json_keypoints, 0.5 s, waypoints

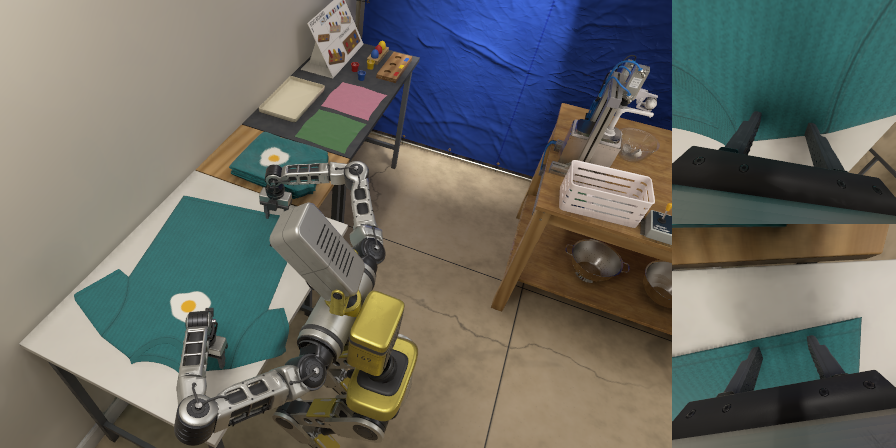R 465 -378 15, 0 0 -100, -98 -18 0, 63. L 357 231 15, 0 0 -100, -98 -17 0, 62. Base. Camera -224 756 1385, 25 -64 -73, -91 -41 4
{"right": {"points": [465.3, -377.8, 134.8, 506.1, -370.5, 14.8, 424.4, -385.2, 14.8]}, "left": {"points": [357.1, 230.2, 134.7, 316.3, 223.5, 14.8, 397.1, 237.7, 14.6]}, "base": [0.0, 0.0, 0.000]}

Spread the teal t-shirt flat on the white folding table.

{"right": {"points": [465.3, -377.7, 130.5, 506.3, -370.4, 10.6, 424.4, -385.2, 10.5]}, "left": {"points": [357.5, 230.2, 130.5, 316.6, 223.4, 10.6, 397.3, 237.5, 10.3]}, "base": [-0.2, 0.0, 0.000]}
